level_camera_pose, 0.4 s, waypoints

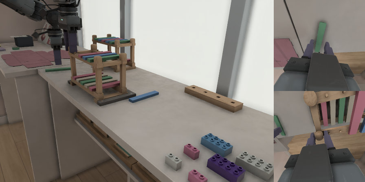R -254 157 846, 0 100 0, 61 0 -79, 32. L -388 261 1051, 0 100 0, 39 0 -92, 38. Base. Camera 308, 1 36 93, 100 -2 0
R436539462500600500561500421032 L403565513500600500539500408038 B500500500

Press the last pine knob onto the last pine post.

R437533462500600500561500421032
